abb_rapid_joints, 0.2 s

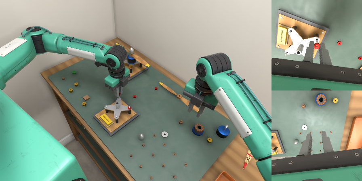R joints 83 48 -73 107 88 -102 59, 563 -238 216, -1 0 -100, -2 -100 0, 25. L joints 78 34 -84 109 80 -93 -15, 525 102 113, -1 0 -100, 100 -1 -1, 15. Torso joints 679. Base. Camera 109 -305 769, 54 40 -74, 61 -79 1
T_ROB_R: MoveAbsJ [82.5,47.8,-73.2,106.8,88.4,-102.5,59.5], vmax, fine, tool0;
T_ROB_R: g_MoveTo 24.6;
T_ROB_L: MoveAbsJ [77.8,33.6,-83.8,109.5,80.4,-92.8,-15.3], vmax, fine, tool0;
T_ROB_L: g_MoveTo 14.6;
Set_torso [679.4];
Set_base [0.0,0.0,0.0];

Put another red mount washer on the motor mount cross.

T_ROB_L: MoveAbsJ [77.1,33.6,-84.2,109.2,79.6,-92.3,-15.5], vmax, fine, tool0;
T_ROB_L: g_MoveTo 0.0;
Set_base [0.0,-0.1,0.0];
